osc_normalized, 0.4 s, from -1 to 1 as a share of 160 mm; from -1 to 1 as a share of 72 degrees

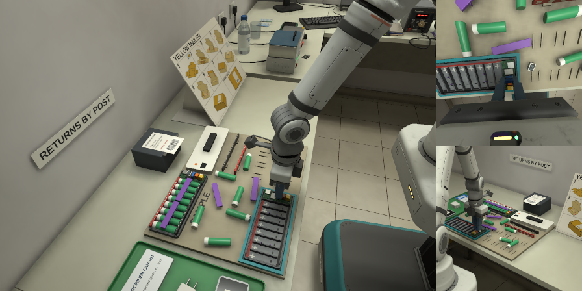R 494 158 806, 0 0 -100, -11 -99 0, 17. Base. Camera 515 664 1408, 20 -72 -66, -97 -23 -5

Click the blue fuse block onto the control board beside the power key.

[0.001, -0.002, -0.038, -0.001, 0.002, 0.003, 0.84, 0.000, 0.000, 0.000]
